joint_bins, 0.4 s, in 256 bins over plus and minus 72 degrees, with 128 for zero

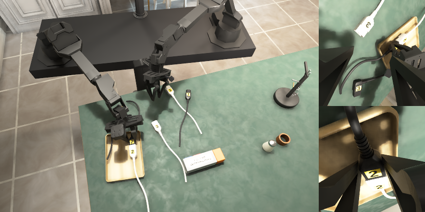R joints 35 55 51 -8 45 41, 623 -106 827, 46 20 -86, -2 98 22, 25. L joints 52 38 61 -22 53 -69, 492 12 942, 53 -20 -83, 61 -59 53, 46. Camera 967 -32 1644, -52 6 -85, 13 99 -1

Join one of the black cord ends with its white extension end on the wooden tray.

128 128 128 128 128 128 154 128 128 128 128 128 128 176
